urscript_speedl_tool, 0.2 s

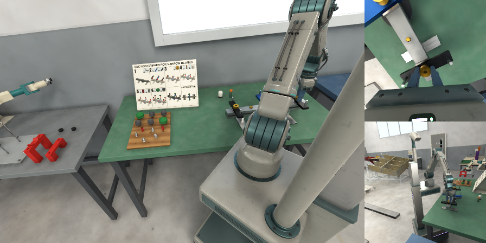R 579 534 789, 0 100 0, 30 0 95, 27. Base. Camera 1451, -6 63 77, 100 9 0

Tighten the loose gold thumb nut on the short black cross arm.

speedl(in_tool([-0.001, 0.004, 0.000, 0.00, 0.00, 2.10]), a=5)
rq_move(255)
set_base([0.000, 0.000, 0.00])
